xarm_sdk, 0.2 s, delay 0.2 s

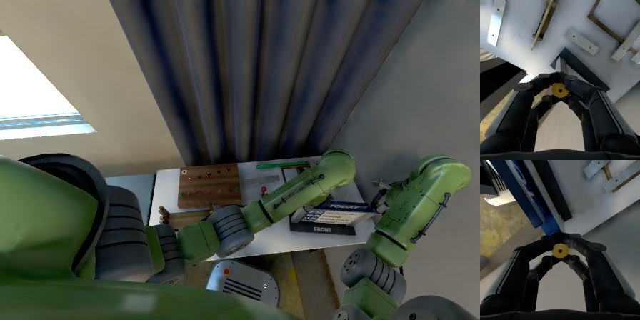R 468 -377 231, 0 0 -100, 98 -21 0, 0, tips 19 -4 146, 18 3 145, -18 5 146, -18 -3 145. L 408 -133 232, 0 0 -100, 79 -61 0, 0, tips 19 2 146, 18 -5 146, -18 -2 146, -18 6 147. Base. Camera 102 18 896, 52 17 -84, 31 -95 0
right.set_servo_cartesian([468.5, -377.0, 231.3, -179.9, 0.2, 78.1])
right.set_gripper_position(0)
right.move_thumb(18.6, -4.3, 145.9)
right.move_index(18.4, 3.2, 145.0)
right.move_middle(-18.4, 4.9, 146.4)
right.move_ring(-18.4, -2.7, 145.4)
left.set_servo_cartesian([408.4, -133.4, 232.0, -179.9, 0.1, 52.3])
left.set_gripper_position(0)
left.move_thumb(19.0, 2.2, 146.2)
left.move_index(18.4, -4.8, 146.3)
left.move_middle(-18.4, -2.2, 145.8)
left.move_ring(-18.4, 5.6, 147.4)
base.move(0.0, 0.0, 0.0)

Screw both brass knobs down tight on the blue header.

right.set_servo_cartesian([468.3, -376.4, 232.2, -179.9, 0.0, 30.4])
right.move_thumb(18.7, -8.9, 145.4)
right.move_index(18.4, 7.3, 144.5)
right.move_middle(-18.4, 7.2, 145.0)
right.move_ring(-18.4, -6.9, 144.8)
left.set_servo_cartesian([407.5, -133.7, 232.2, -179.9, -0.2, 4.8])
left.move_thumb(18.0, 7.7, 145.2)
left.move_index(18.4, -7.2, 144.9)
left.move_middle(-18.4, -6.7, 144.7)
left.move_ring(-18.4, 6.0, 144.8)
base.move(-0.1, 0.0, 0.0)
